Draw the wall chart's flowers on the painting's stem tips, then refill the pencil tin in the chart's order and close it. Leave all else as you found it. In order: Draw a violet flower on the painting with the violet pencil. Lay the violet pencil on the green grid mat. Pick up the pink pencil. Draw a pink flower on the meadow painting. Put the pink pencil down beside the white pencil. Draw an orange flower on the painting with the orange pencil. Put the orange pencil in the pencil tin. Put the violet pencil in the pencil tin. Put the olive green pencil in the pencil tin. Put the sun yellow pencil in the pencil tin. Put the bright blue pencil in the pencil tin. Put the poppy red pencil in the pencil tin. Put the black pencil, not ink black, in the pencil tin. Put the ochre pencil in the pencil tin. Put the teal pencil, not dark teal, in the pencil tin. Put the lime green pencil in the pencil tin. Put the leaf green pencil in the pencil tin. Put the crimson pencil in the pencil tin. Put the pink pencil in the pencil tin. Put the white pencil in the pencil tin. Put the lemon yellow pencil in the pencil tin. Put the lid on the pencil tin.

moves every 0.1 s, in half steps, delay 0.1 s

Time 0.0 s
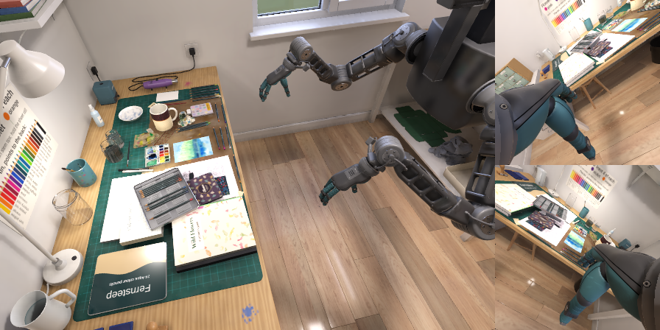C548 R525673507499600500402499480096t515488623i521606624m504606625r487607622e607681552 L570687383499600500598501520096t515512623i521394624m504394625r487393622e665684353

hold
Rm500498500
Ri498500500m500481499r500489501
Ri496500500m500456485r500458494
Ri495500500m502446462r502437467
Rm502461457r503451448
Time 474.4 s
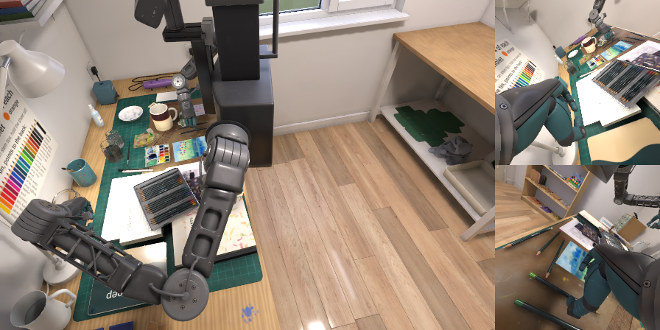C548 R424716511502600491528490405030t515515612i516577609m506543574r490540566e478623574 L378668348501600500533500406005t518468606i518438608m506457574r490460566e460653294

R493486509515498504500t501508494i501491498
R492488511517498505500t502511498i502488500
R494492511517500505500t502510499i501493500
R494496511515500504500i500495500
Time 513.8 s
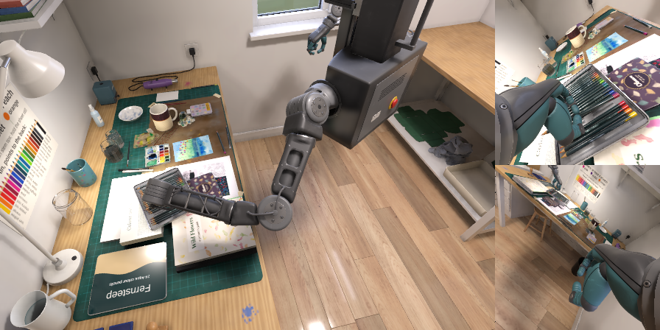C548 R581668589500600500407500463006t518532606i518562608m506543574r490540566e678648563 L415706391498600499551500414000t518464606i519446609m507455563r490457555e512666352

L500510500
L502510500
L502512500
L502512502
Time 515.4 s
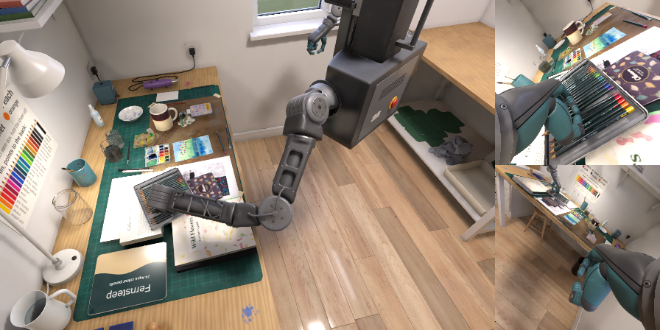C548 R581668589500600500407500463006t518532606i518562608m506543574r490540566e678648563 L416714391498600499551500414000t518464606i519446609m507455563r490457555e513668353

L500508500
L500508500
L500506500
L500500500
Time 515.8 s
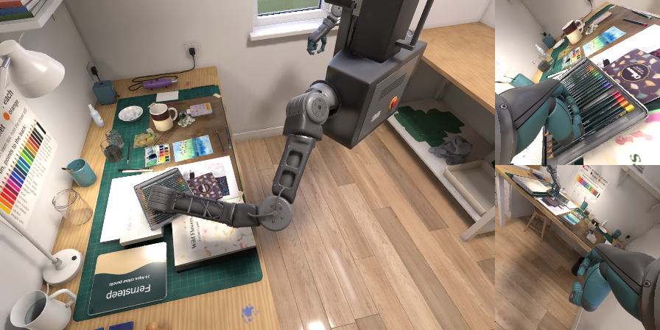C548 R581668589500600500407500463006t518532606i518562608m506543574r490540566e678648563 L415715391498600499551500414000t518464606i519446609m507455563r490457555e513669353

hold
hold
hold
hold
hold
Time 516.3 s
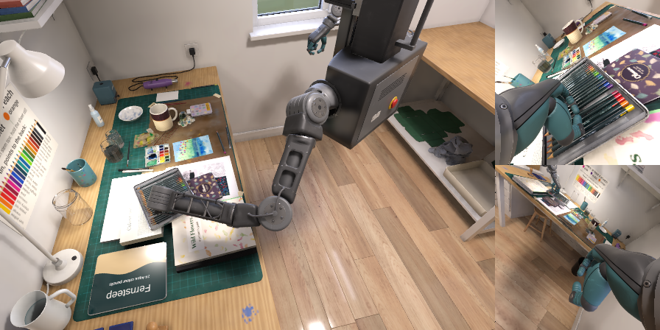C548 R581668589500600500407500463006t518532606i518562608m506543574r490540566e678648563 L415715391498600499551500414000t518464606i519446609m507455563r490457555e513668353

Lt501494497i501506497
Lt500497499i500503499
Lt500501500i500499500
Lt500503500i500497500
Lt500505501i500495500
Lt500506500i499491499m500501504r500501503
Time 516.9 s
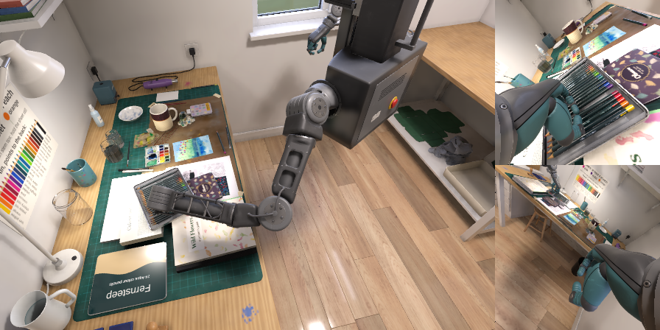C548 R581668589500600500407500463006t518532606i518562608m506543574r490540566e678648563 L415715391498600499551500414001t518466606i519445608m507455563r490457555e513668353

Li499492499m500502507r500503506
Lt500503500i499493500m500502508r500502508
Lt500498500i499496500m500500506
Li499498500m500499504r500500504
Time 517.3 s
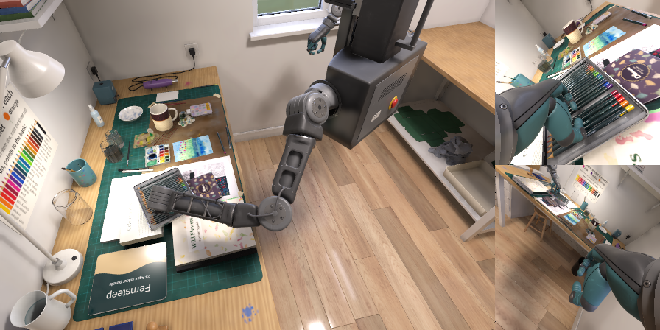C548 R581668589500600500407500463006t518532606i518562608m506543574r490540566e678648563 L416715391498600499551500414009t518471606i518436607m507457570r490460563e513668353

Li499499501
Li499501501m500500502r500500502
hold
hold
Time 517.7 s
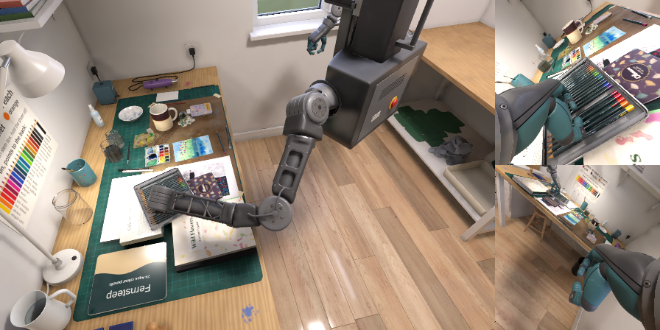C548 R581668589500600500407500463006t518532606i518562608m506543574r490540566e678648563 L415715391498600499551500414007t518468606i518436607m507456574r490460566e513668353

Li500501501
Li500502501
hold
hold
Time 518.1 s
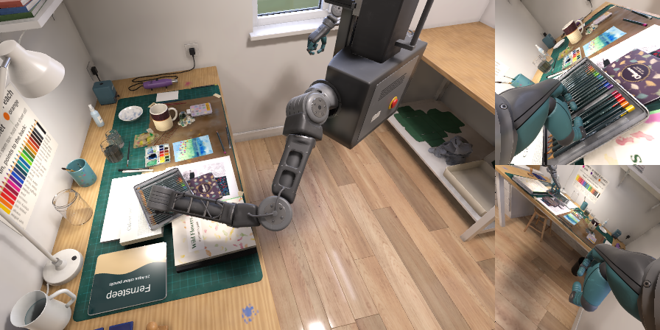C548 R581668589500600500407500463006t518532606i518562608m506543574r490540566e678648563 L415714391498600499551500414005t518468606i518438608m507457574r490459566e513668353

hold
hold
hold
hold
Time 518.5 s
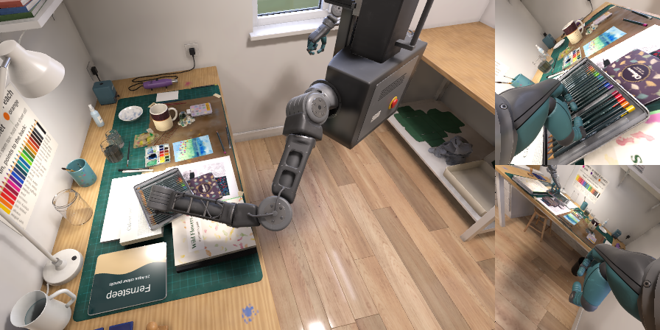C548 R581668589500600500407500463006t518532606i518562608m506543574r490540566e678648563 L415714391498600499551500414005t518468606i518438608m507457574r490459566e513668353

hold
L505488503500502500500i500501500
L508476511502506500500
L513474532502516500500
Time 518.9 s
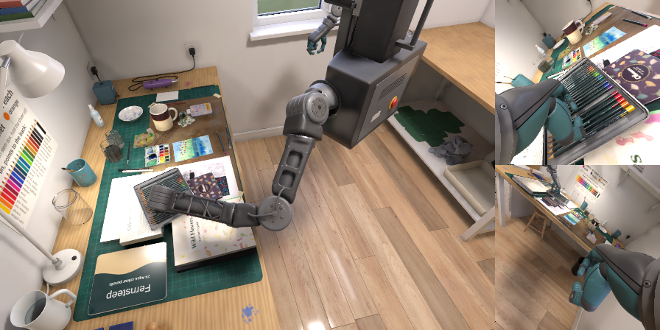C548 R581668589500600500407500463006t518532606i518562608m506543574r490540566e678648564 L416713392498600499550500413005t518468606i518438608m507457574r490459566e513668353

L520480553502528500500
L527486569502534500500
L534494574502538500500
L534498576502540500500
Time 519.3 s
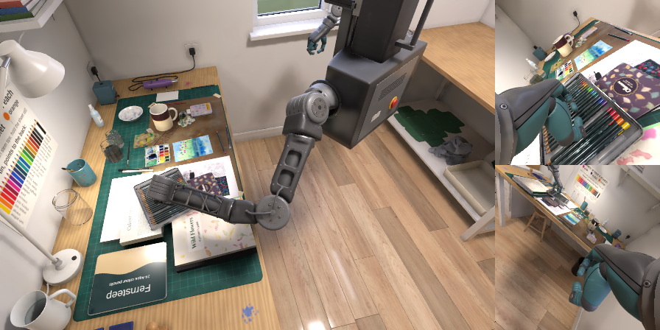C548 R581668589500600500407500463006t518532606i518562608m506543574r490540566e678648564 L421709403498600501531501405005t518468606i518438608m507457574r490459566e511668354

L532498576502540500500e473490508
L532500574502538500500e471488509
L532500574502538498500
L532502576504538497500
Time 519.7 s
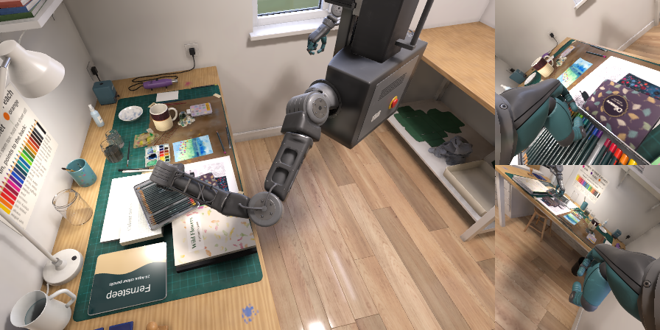C548 R581668589500600500407500463006t518532606i518562608m506543574r490540566e678648563 L428709419499600502503502400005t518468606i518438608m507457574r490459566e505666356

L532500576504540499500
L532500574504540499500
L532500576502538498500e453482522
L532502576502538498500e449476524
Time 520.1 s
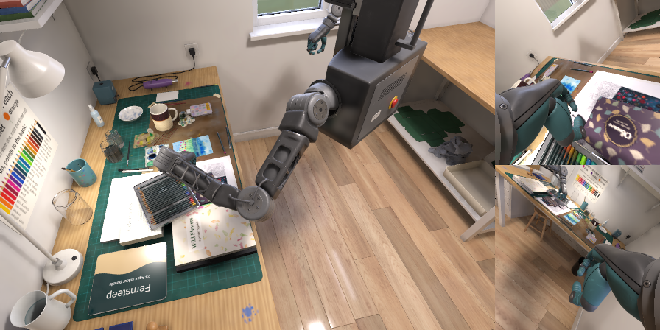C548 R581668589500600500407500463006t518532606i518562608m506543574r490540566e678648564 L435709435500600504474504403005t518468606i518438608m507457574r490459566e496663360

L530502574502538500500
L530500574504538499500
L532500574502538498500
L532500574502538498500
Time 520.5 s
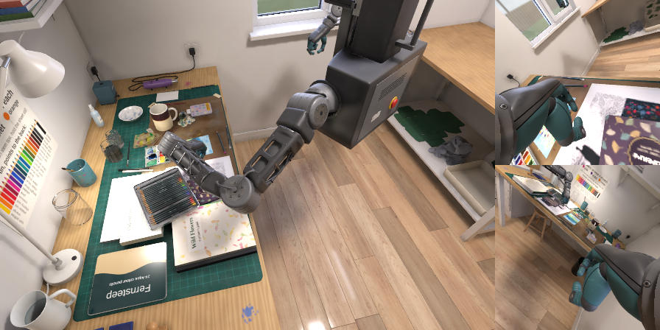C548 R581668589500600500407500463006t518532606i518562608m506543574r490540566e678648564 L442709452502600505448505415005t518468606i518438608m507457574r490459566e485660368

L532502574502538498500
L534504576502538498500
L532504578502540498500
L530504578502540498500
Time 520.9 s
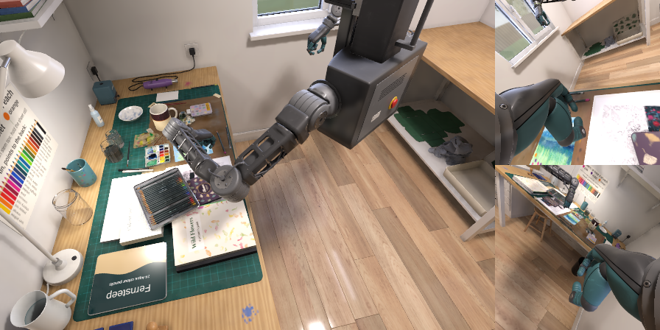C548 R581668589500600500407500463006t518532606i518562608m506543574r490540566e678648564 L449710467505600504427506432005t518468606i518438608m507457574r490459566e478666383

L532504578502538498500
L532508578502538498500
L532512576502538498500
L526520565500532498500
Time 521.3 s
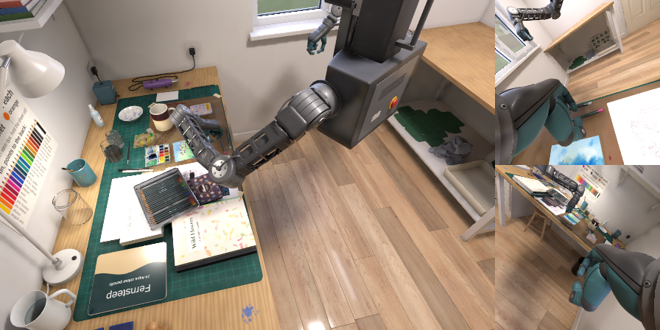C548 R581668589500600500407500463006t518532606i518562608m506543574r490540566e678648564 L455711483507600503410508456005t518468606i518438608m507457574r490459566e475672403

L522530549500526500500
L512534526500514500500
L503530508
L500518498500500500500
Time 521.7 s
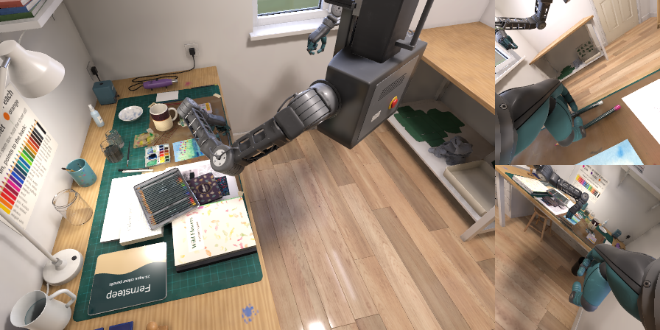C548 R581667589500600501407500463006t518532606i518562608m506543574r490540566e678648564 L459717492509600502405509471005t518468606i518438608m507457574r490459566e476675412

hold
hold
hold
L498502502
L497506505
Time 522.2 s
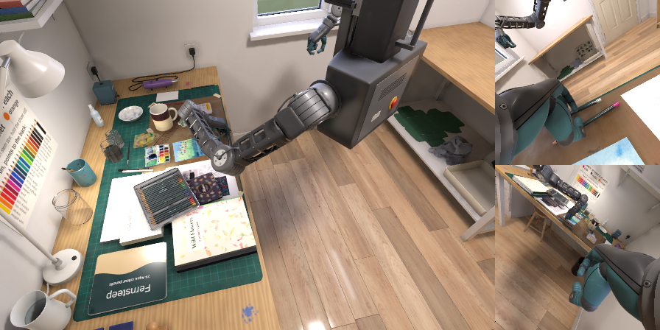C548 R581668589500600500407500463006t518532606i518562608m506543574r490540566e678648563 L459719492509600502405509471005t518468606i518438608m507457574r490459566e476675412

L497508507
L497508505
L497508505
L497508505
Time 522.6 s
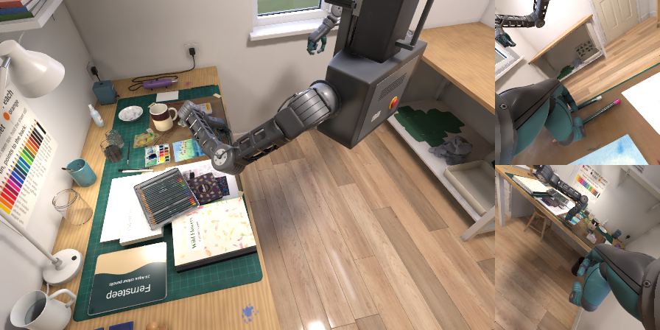C548 R581668589500600500407500463006t518532606i518562608m506543574r490540566e678648563 L458721493509600502405509471005t518468606i518438608m507457574r490459566e476675414

L499508504
L499508504
L498508502
L498508502
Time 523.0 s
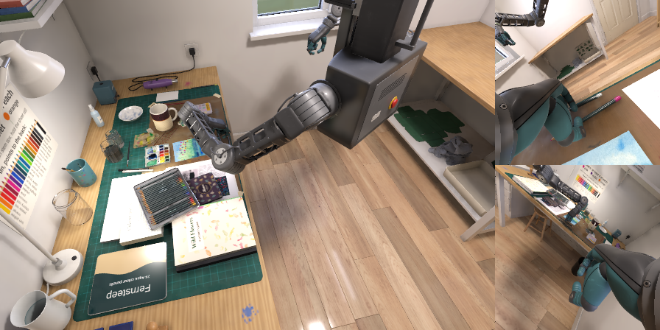C548 R581668589500600500407500463006t518532606i518562608m506543574r490540566e678648563 L458722494509600502405509471005t518468606i518438608m507457574r490459566e476675415

L498508502
L500510502
L500512500
L500512498
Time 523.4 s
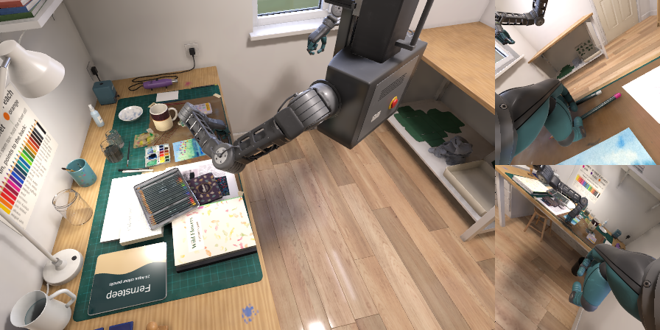C548 R581668589500600500407500463006t518532606i518562608m506543574r490540566e678648563 L458724495509600502405509471005t518468606i518438608m507457574r490459566e477676416

L500510498
L500510500
L500512500
L500512500
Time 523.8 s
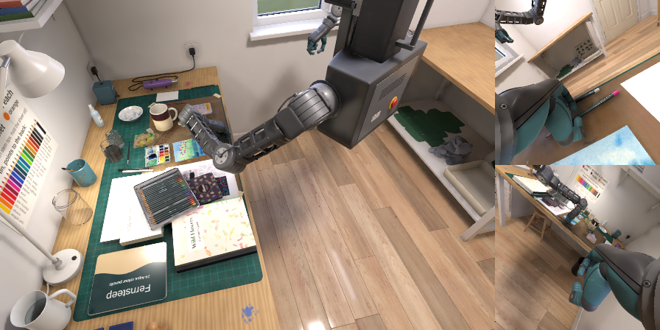C548 R581668589500600500407500463006t518532606i518562608m506543574r490540566e678648563 L458727494509600502405509471005t518468606i518438608m507457574r490459566e477676416

L500500500
Li500499500
hold
hold
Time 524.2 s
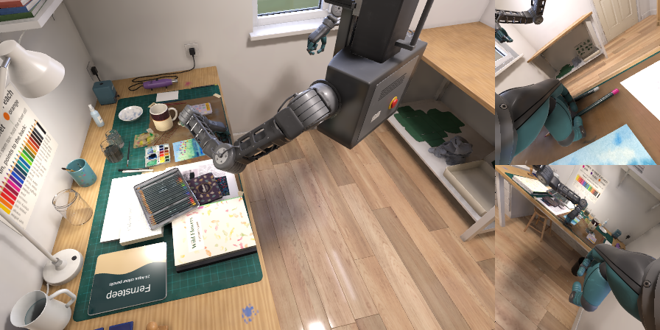C548 R581668589500600500407500463006t518532606i518562608m506543574r490540566e678648563 L458727494509600502405509471005t518468606i518438608m507456574r490459566e477676416

hold
Lt499501501
Lt499496501i500505500
hold
L502502500t500496500i501506500
L502504502i501506500
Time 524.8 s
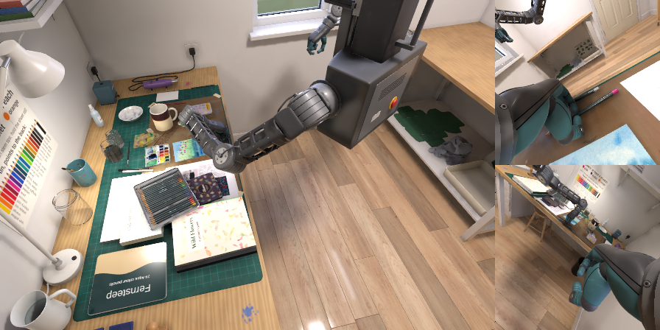C548 R581668589500600500407500463006t518532606i518562608m506543574r490540566e678648563 L458727494509600502405509471000t517464607i518442608m507456574r490459566e477676416

Li501506500
Lt500503500i500501499
Lt500500498i500502497m500500498r500500498
Lt501496497i501504496m500500497r500500497
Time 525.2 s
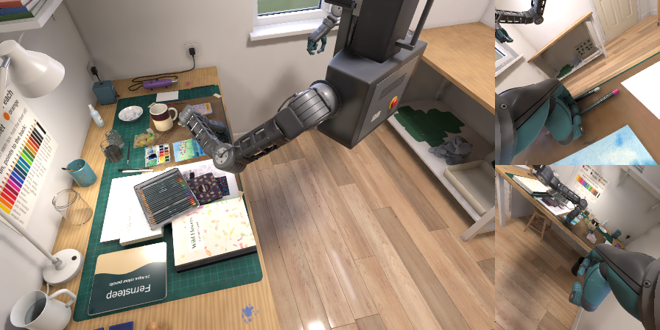C548 R581668589500600500407500463006t518532606i518562608m506543574r490540566e678648563 L458727495509600502405509471000t517464605i519445607m507456573r490459565e477676416

Lm500500497r500500497
L500498498t501495498i501505498m500500497r500500497
L499486496502498500500m500500497r500500497
L496472490502494502500m500500497r500500497
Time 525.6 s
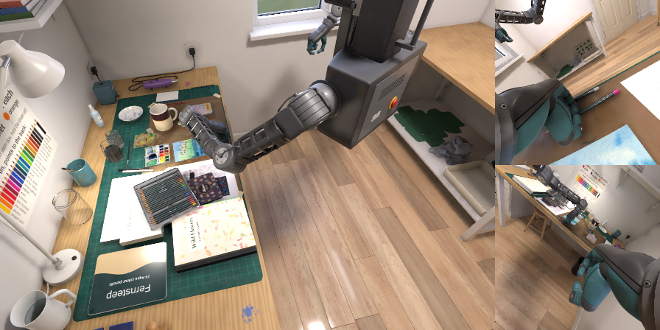C548 R581668589500600500407500463006t518532606i518562608m506543574r490540566e678648563 L458726494509600503405509470000t518464605i519446607m507456570r490459562e477676416

L487466470500484502500i501505498m500500497r500500497
L478468447498474500500m500500497r500499497
L471474430498466500500
L468478426500462502500t500494498i500505497m500500497r500499498
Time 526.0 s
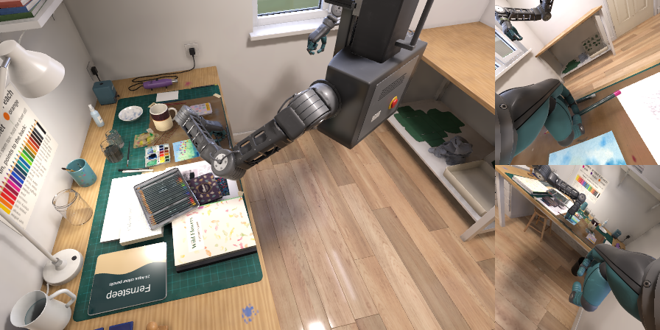C548 R581668589500600500407500463006t518532606i518562608m506543574r490540566e678648563 L454719485507600503411508454000t518464605i520446608m507456566r490458558e477674402

L468480424500460502500
L468482424500460502500
L468482422498462502500i501506497m500499498r500499499
L468484424498462500500
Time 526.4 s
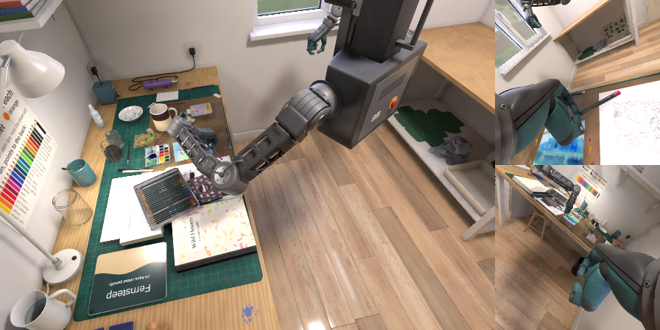C548 R581668589500600500407500463006t518532606i518562608m506543574r490540566e678648563 L447715469504600505428506431000t517463605i519446608m507456563r490458556e480667383

L468484424500462500500
L468484424500462502500
L468484424498462502500
L470486426498462500500
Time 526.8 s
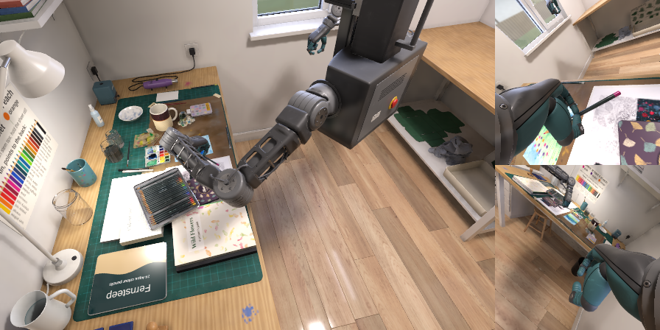C548 R581668589500600500407500463006t518532606i518562608m506543574r490540566e678648563 L440712453501600505450505414000t517463606i519446608m507455562r490457556e485658367

L470486426498462500500
L468484426496460503500
L468484424496460503500
L468484424498462500500
